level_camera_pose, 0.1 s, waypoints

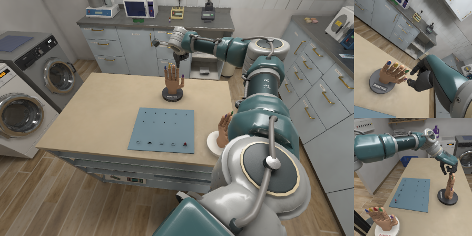R 8 447 706, 1 99 10, 11 -10 99, 4, tips 15 33 124, 16 61 126, 6 43 74, -10 41 66, -21 40 59. Base. Camera 717, 0 80 60, 100 0 0
R502612426501599510511490599004t500500500i500500500m500500500r500500500l500500500 B500500500

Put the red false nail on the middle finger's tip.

R504616411502600510511490599004t500499500 B500499500
